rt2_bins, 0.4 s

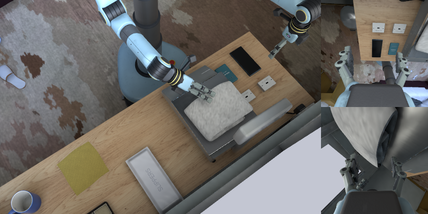R 575 -98 159, 58 54 -61, -72 -1 -69, 84. L 615 241 230, 0 0 -100, 0 -100 0, 104. Camera 881 -519 1262, -30 21 -93, 57 82 0

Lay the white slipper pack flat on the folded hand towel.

0 98 109 161 108 125 144 24 128 128 135 128 128 128 0
